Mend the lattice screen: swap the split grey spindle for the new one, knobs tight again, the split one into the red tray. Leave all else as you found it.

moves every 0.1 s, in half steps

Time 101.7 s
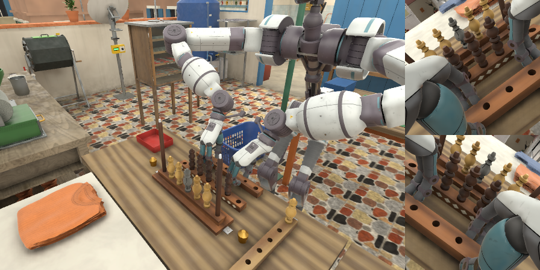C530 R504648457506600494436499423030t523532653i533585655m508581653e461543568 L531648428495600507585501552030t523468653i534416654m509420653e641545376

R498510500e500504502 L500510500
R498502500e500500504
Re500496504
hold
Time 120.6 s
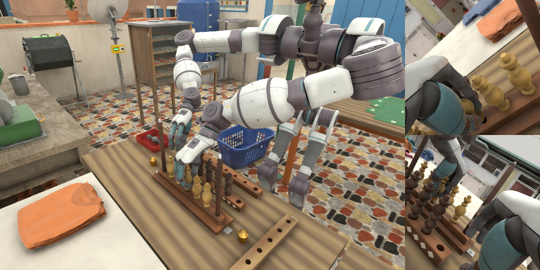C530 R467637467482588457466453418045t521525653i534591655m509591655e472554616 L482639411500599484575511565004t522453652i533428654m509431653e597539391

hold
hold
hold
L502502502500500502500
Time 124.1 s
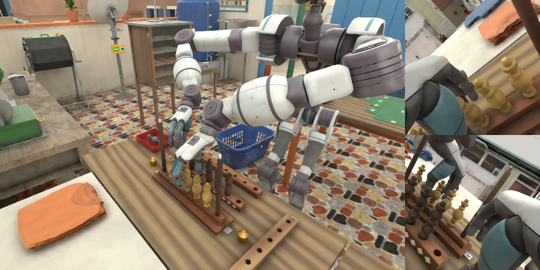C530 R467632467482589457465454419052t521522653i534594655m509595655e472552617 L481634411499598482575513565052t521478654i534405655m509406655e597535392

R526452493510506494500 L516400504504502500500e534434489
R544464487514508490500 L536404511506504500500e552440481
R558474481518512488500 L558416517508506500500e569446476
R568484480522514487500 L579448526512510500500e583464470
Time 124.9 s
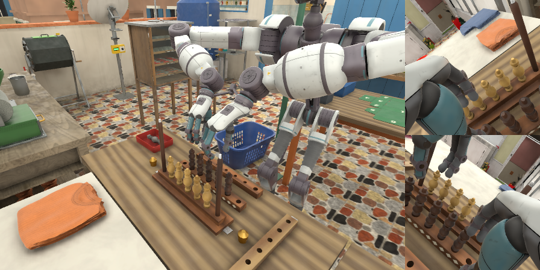C530 R492622460496598483445483418052t521522653i534595655m509595655e464542594 L510612421495600495582507557052t521478654i534405655m509406655e628521381

R556518483516514484500e486492418 L599540534516510498500e591530478
R544536485514510488500 L585560530514510498500e574542482
R532556491510508490500 L565584524510508498500e550558485
R520562492506506492500 L542594515508506500500e526560491
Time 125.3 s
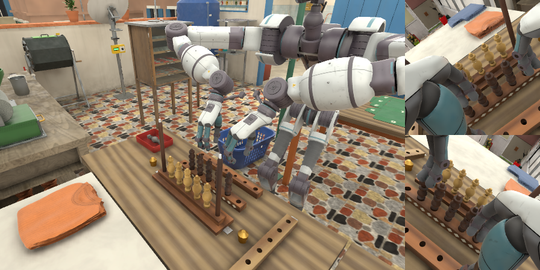C530 R502630458505600492437497422052t521522653i534595655m509595655e461542579 L528623427495600505585502552052t521478654i534405655m509406655e644530376

R508560498 L522594509
R500542498 L508572504
R500528500500500500500 L502548502502500498500
R500514500 L502526500
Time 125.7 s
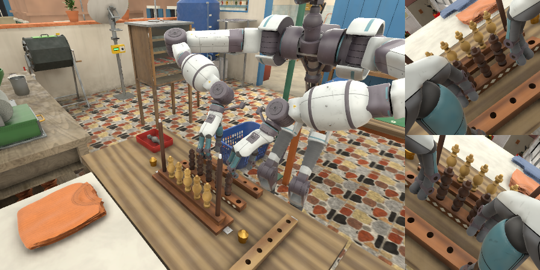C530 R503640457506600494436499423052t521522653i534595655m509595655e461548576 L531639428496600507586500551052t521478654i534405655m509406655e644541375

R500506500
L500502500
hold
hold
hold
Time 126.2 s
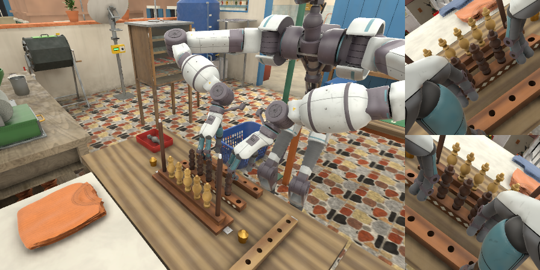C530 R503641457506600494436499423052t521522653i534595655m509595655e461549576 L531641428496600508586500551052t521478654i534405655m509406655e644542375

R500510500t501502500i500498500m500498500 L500510500t500497500i500502500m500502500e498502500
R502522500t501503500i500499500 L500522500i500501500e496510500
R502538500502500498500t501512498i499494499m499494498 L500538500500502500500t500489498i500505499m500505498e496524500
R502550500t500503500i500497500m500497500 L500548498t500497500i500503500m500503500e492532502
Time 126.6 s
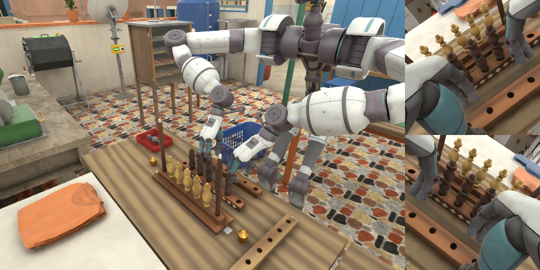C530 R504645457507600494436500423045t522526653i534592654m509592654e461551574 L531645428496600508586500550045t522474653i534407654m509409654e643544376

R502544500t500503500i500495500m500495500 L498542498t500496500i500505500m500505500e492528502
R502528500t500503501i500494501m500493501 L500528498500500502500t500496501i500507501m500507501e496518502
R502512500t500508500i500491500m500490500 L500512500t500497500i500510500e500508500
Rt500499500i500499500m500495500 Lt500502500i500501500m500505500
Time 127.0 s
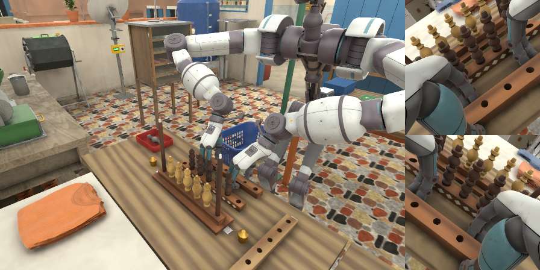C530 R504652457507600495436501423034t522530654i534586655m509583655e461554573 L531651428495600508587500550035t522470654i534414655m509416655e642548376

Rt500503499i500496499m500499499 Lt500497499i500503499m500501499
Rt501520495i499489497m499493497 Lt501479495i499510497m499508497
Rt503537488i498481495m499486494 Lt503463488i498519495m499515494
R500500500t505545483i497476493m499481492 Lt505455482i497524493m499519492
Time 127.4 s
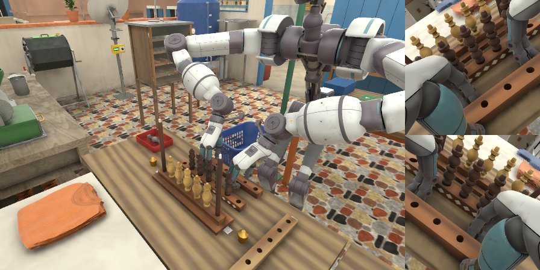C530 R504652457507600495436501423031t522532653i534585655m509581654e461554573 L531652428495600508586500550031t522468653i534415655m509419654e642548376

Rt505543483
Ri497475492m499481492 Lm499519492
R500498500t504541484i498476493 L500498500t504458483
R500490500t504539485i498477493m499482493 L500490500t504460485i497523493m499518493
R500476500t503537486i498478493m499483493 L500476500t504462486i498522493m499517493
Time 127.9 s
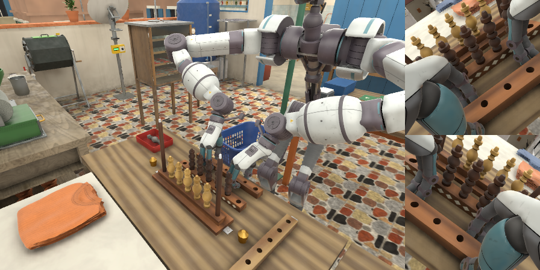C530 R504651457507600495436501423030t522533653i534585655m509581654e461554573 L531651428495600508586500550030t522467653i533415655m509419654e643548376

R500450500t503535488i497479494m499485494e500468504 L500450500t503465487i498521494m499516493
R498428500t503533488i497480494e500456510 L500426500t503467488i498520494m499515494
R496408496t502532489i498481494m500486494e500448514 L496408498t502468489i498519494m499514494
R490400494t502531490i498481495m500486495e502446514 L492400494t502469490i498519495
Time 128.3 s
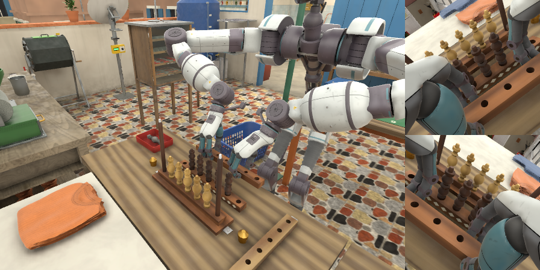C530 R504637457507600494436500423030t522533653i533585655m509581654e461546575 L531637428495600508586501551030t522467653i534415655m508419654e645539375

R480396484e502442512 L482394486
R473398475e504446506 L473396477
R463406467t502530490i498482495m499487495e504450500 L463404467
R453412459e504454494 L455410459
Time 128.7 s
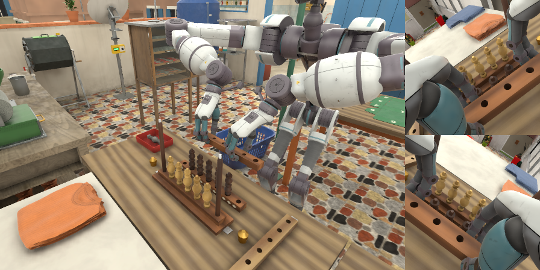C530 R498615452507600494436500423030t522532653i534585655m509581654e461534577 L525615423495600507586501551030t522467653i534415655m508419654e646523377

R445420451e502462490 L447420453t502467489
R439422445500498502500e502464480 L441422447
R437434445e503468476 L439432445500500500500e490478504
R435432440e503468474 L437430443e474470511
